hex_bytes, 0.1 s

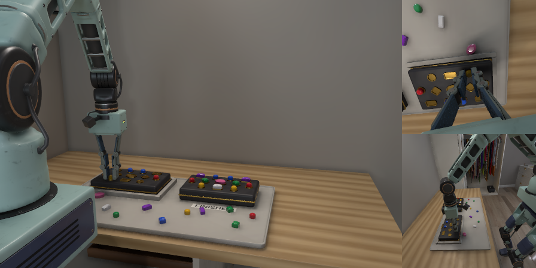R -267 350 1020, 0 100 1, -99 0 12, 14. Base. Camera 417, 0 23 97, 100 0 0

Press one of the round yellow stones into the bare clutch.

8008007C7800800800FFF800800800
